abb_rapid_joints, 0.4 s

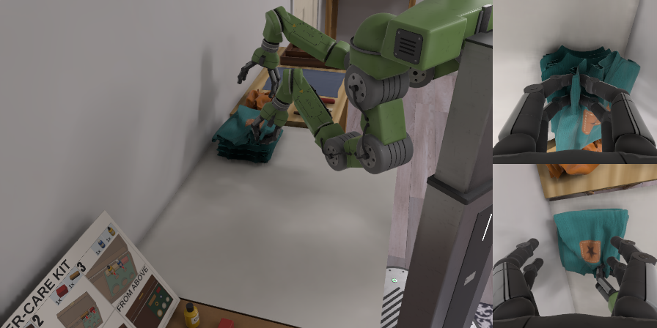R joints -27 57 21 36 145 119 -44, 679 132 205, 22 22 -95, -81 -50 -30, 110, tips 18 -63 147, 18 63 147, -18 62 147, -18 -63 147. L joints -8 -20 68 68 21 -119 -99, 548 213 79, 35 27 -89, 70 56 45, 1, tips 19 10 144, 18 -7 143, -18 -8 143, -18 10 144. Torso joints 643. Base. Camera -579 984 916, 70 -43 -57, -56 -83 -5
T_ROB_R: MoveAbsJ [-26.9,56.7,20.7,36.4,145.1,118.7,-44.2], vmax, fine, tool0;
T_ROB_R: g_MoveTo 109.7;
T_ROB_R: Set_thumb [18.1,-63.1,146.8];
T_ROB_R: Set_index [18.4,62.6,146.9];
T_ROB_R: Set_middle [-18.4,62.4,146.8];
T_ROB_R: Set_ring [-18.4,-62.9,146.8];
T_ROB_L: MoveAbsJ [-8.2,-20.2,67.6,68.4,21.1,-118.5,-98.6], vmax, fine, tool0;
T_ROB_L: g_MoveTo 0.8;
T_ROB_L: Set_thumb [18.6,10.0,143.6];
T_ROB_L: Set_index [18.4,-6.8,142.9];
T_ROB_L: Set_middle [-18.4,-7.9,143.2];
T_ROB_L: Set_ring [-18.4,10.4,143.8];
Set_torso [643.2];
Set_base [0.0,0.0,0.0];

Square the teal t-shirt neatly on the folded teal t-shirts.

T_ROB_R: MoveAbsJ [-27.0,56.6,20.8,36.5,145.1,118.8,-44.2], vmax, fine, tool0;
T_ROB_R: g_MoveTo 110.1;
T_ROB_R: Set_thumb [18.2,-63.1,146.8];
T_ROB_R: Set_index [18.4,63.5,146.8];
T_ROB_R: Set_middle [-18.4,62.6,146.7];
T_ROB_R: Set_ring [-18.4,-63.3,146.7];
T_ROB_L: MoveAbsJ [-8.7,-20.2,68.6,68.0,21.6,-120.4,-97.1], vmax, fine, tool0;
T_ROB_L: g_MoveTo 0.0;
T_ROB_L: Set_thumb [18.5,-16.3,126.8];
T_ROB_L: Set_index [18.4,29.8,115.5];
T_ROB_L: Set_middle [-18.4,29.7,115.5];
T_ROB_L: Set_ring [-18.4,-29.4,115.7];
Set_base [0.1,0.0,0.0];
